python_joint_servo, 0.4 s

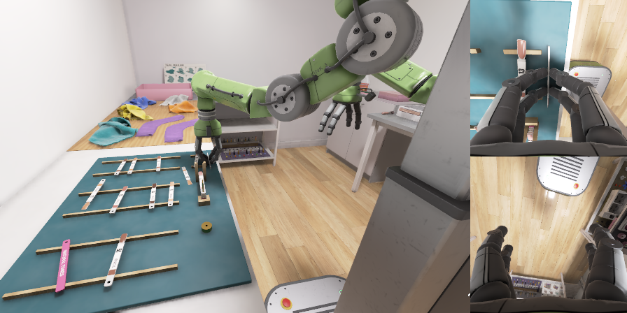R joints -26 -45 72 88 114 155 35, 332 -71 136, 0 0 -100, -28 96 0, 126, tips 18 -74 147, 18 74 147, -18 74 147, -18 -74 147. L joints 35 -28 68 56 141 117 -163, 377 404 25, 0 0 -100, 2 -100 0, 0, tips 19 7 147, 18 -9 147, -18 -8 147, -18 8 147. Torso joints 756. Base. Camera -317 451 370, 88 -18 -44, -19 -98 2
right.servo_j([-0.462, -0.784, 1.258, 1.536, 1.998, 2.697, 0.604])
right.gripper.move(0.126)
right.move_thumb(0.018, -0.074, 0.147)
right.move_index(0.018, 0.074, 0.147)
right.move_middle(-0.018, 0.074, 0.147)
right.move_ring(-0.018, -0.074, 0.147)
left.servo_j([0.608, -0.494, 1.179, 0.970, 2.460, 2.039, -2.846])
left.gripper.move(0.000)
left.move_thumb(0.019, 0.007, 0.147)
left.move_index(0.018, -0.009, 0.147)
left.move_middle(-0.018, -0.008, 0.147)
left.move_ring(-0.018, 0.008, 0.147)
torso.move(0.756)
base.move(0.000, 0.000, 0.000)

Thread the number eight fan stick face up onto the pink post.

left.servo_j([0.594, -0.510, 1.182, 0.984, 2.459, 2.040, -2.832])
left.move_thumb(0.019, -0.005, 0.140)
left.move_index(0.018, 0.010, 0.137)
left.move_middle(-0.018, 0.010, 0.137)
left.move_ring(-0.018, -0.011, 0.137)
